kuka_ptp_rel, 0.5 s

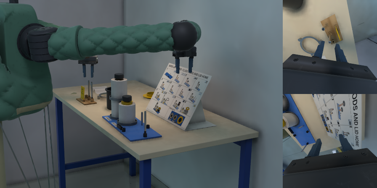R joints 98 52 -98 101 -86 87 -23, 801 -298 283, 0 0 -100, 95 -32 0, 58. L joints 102 67 -115 115 88 -75 -91, 674 395 165, 0 0 -100, -66 75 0, 35. Torso joints 678. Base. Camera -720 -1828 697, 61 75 -24, 78 -63 0

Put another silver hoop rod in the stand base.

L: PTP_REL {A1 -0.20, A2 0.03, A3 -0.01, A4 -0.30, A5 -0.08, A6 0.15, A7 -0.30}
